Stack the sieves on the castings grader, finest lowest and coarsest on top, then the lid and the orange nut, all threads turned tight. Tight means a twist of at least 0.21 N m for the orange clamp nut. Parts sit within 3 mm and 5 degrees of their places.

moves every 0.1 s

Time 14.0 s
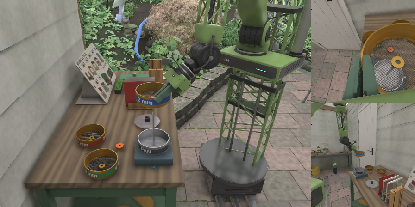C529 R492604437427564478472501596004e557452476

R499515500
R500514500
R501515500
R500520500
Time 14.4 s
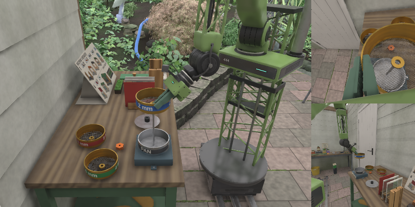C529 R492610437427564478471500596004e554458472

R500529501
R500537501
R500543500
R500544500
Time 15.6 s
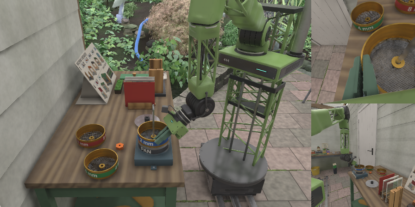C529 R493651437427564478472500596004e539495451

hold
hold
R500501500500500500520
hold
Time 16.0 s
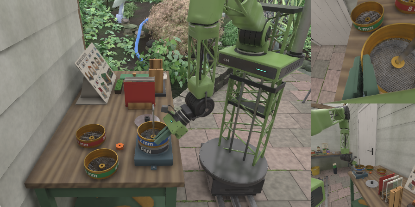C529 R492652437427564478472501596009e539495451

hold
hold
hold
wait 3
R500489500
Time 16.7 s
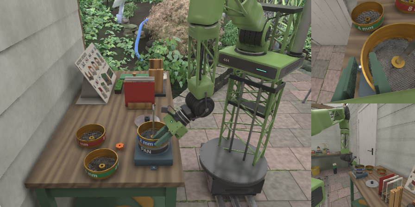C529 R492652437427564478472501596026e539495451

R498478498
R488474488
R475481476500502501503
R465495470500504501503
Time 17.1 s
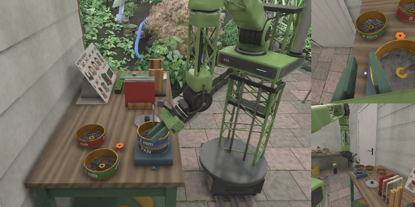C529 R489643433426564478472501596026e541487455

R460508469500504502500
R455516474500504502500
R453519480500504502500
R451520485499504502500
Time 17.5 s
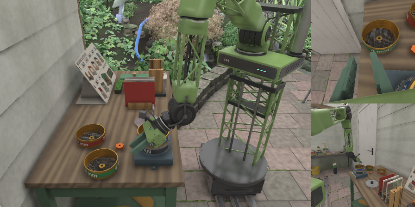C529 R468648421423562484479499598029e534497453

R450522488499503501500
R452522490500502501500
R455521492500502501500
R464516494
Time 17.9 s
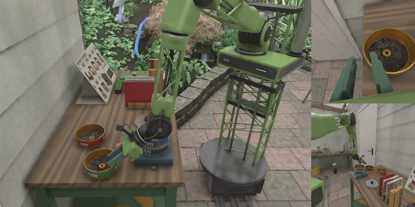C529 R450656416422561487483499598029e524510455

R475511497500501501500
R488505499
hold
hold
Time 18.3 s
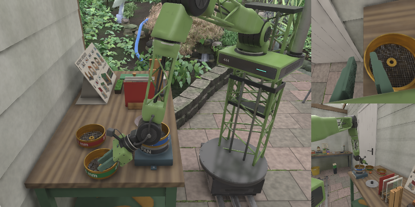C529 R441660415421561488484499599029e520515455

hold
R497508499
R494515499
R493520498499500500500
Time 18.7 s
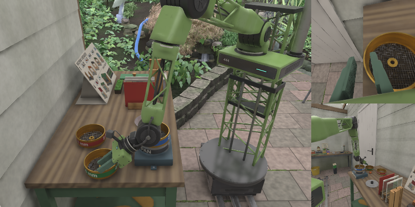C529 R439663415421561488484499599029e519518455

R493519499499499500497
R494516499
R495512500
R498507500
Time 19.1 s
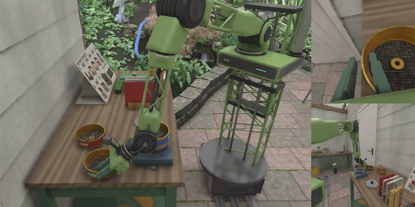C529 R437670414421560487483500599026e516525454

R499502500
hold
hold
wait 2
R500500500500500500474
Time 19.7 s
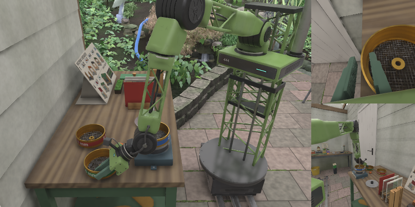C529 R437671414421560486483500599026e516525454

hold
hold
hold
hold
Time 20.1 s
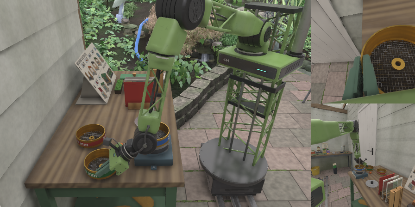C529 R437671414422560486483500599005e516525454

hold
hold
hold
R500489500
R501477500
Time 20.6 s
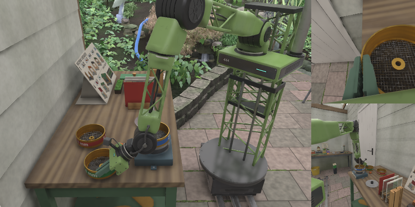C529 R437669414421560486483501599004e516524455

R504462502
R509454504
R514449506
R518449508501499501500
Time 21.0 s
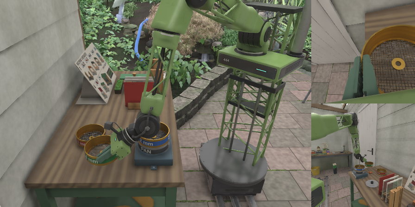C529 R440651416422560486483501599004e521507458

R520452509501498500500
R522452509500498500500
R524452509
R526454510501498500500
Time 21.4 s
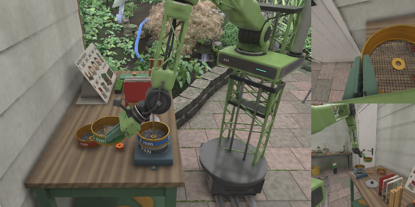C529 R450630420422560484481501598004e530486464

R528456511501498500500
R530457513500498500500
R533460514500497500500
R536464515501497500500
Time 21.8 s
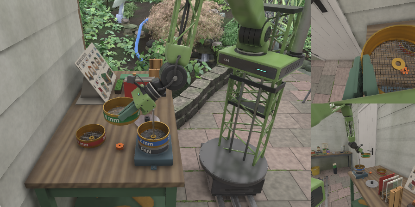C529 R463611425422560481477501597004e541467471

R540471516501497500500
R543478517500497500500
R544488519500497500500
R543498519
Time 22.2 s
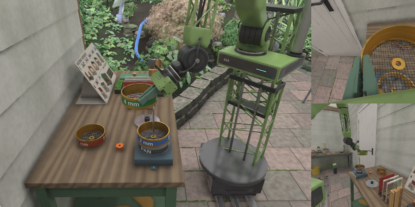C529 R479602431423560478473501596004e553454476

R534504514501499500500
R522506509501499500500
R511505505
hold
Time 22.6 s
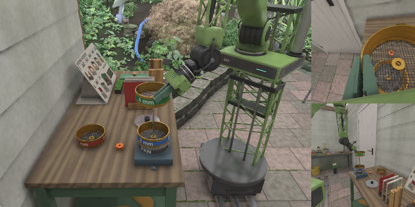C529 R492603437424560476471501596004e557453475

hold
hold
R500506500
R500513500
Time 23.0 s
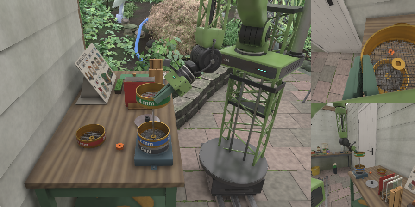C529 R492605437424560476471501596004e556454474

R499515499
R500513499
R501515500
R500520500
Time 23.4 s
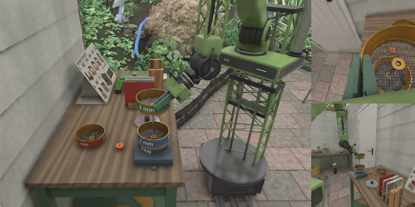C529 R492612437424560476471501596004e553460470

R500529500
R500537501
R500542500
R500543500
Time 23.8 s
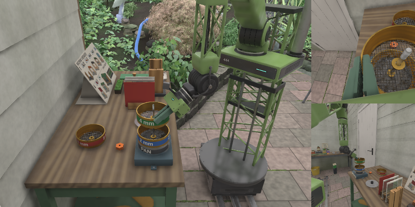C529 R492629437424560476471501596004e547473461

R501538500
R500531500
R500521501
R500513501
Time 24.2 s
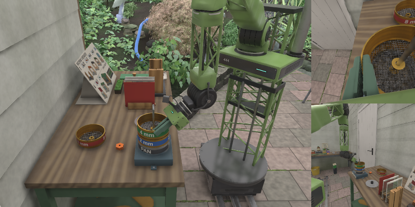C529 R492641437424560476471501596004e542486454

R501505501
R501501500
hold
hold
R500502500500500500520
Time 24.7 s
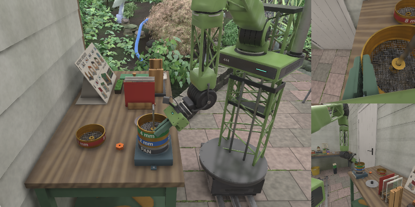C529 R492641437424560476471501596004e542488454

hold
hold
hold
R500499500
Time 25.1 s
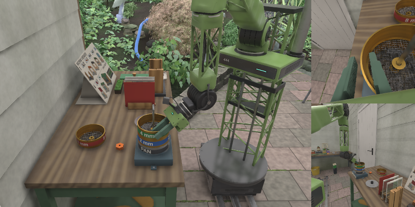C529 R492642437424560476471501596026e542488454

hold
hold
hold
R500489500
R497477499
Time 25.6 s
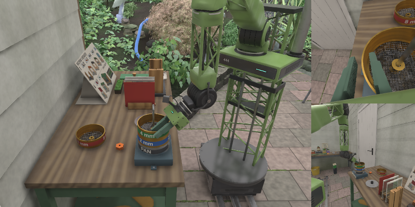C529 R492640437424560476471501596026e542486454

R486470492500502500500
R471472484500504499500
R459483479500507499500
R452495481500509500503
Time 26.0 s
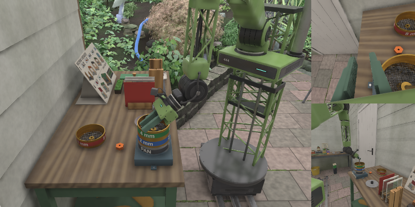C529 R478629430423561482479501598026e543477461

R448507488501512500500
R447512500500513500500
R448516510500513500500
R450520517500513501500
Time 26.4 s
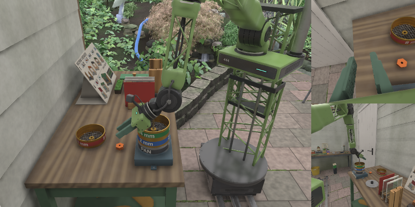C529 R455635431421561498498500600029e533486462

R452523521500511501500
R455523526500510500500
R457523529500509500500
R459524530500508500500
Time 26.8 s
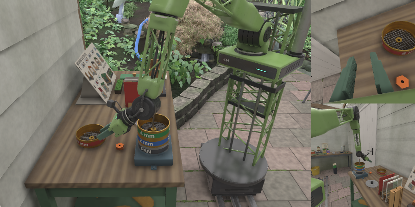C529 R438643441421561509511500599029e519498466

R460525531500507500500
R460525532500506500500
R463525532500506500500
R466523531500506501500
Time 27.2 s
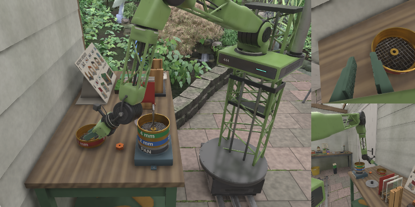C529 R421655455423561517521500598029e506510473

R474517524500504501500
R483511516500503500500
R492505508
hold
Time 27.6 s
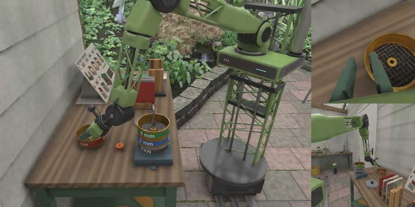C529 R413660462424561520526500597029e499516478

hold
R500500500
R499501500
R497507501
R495514501
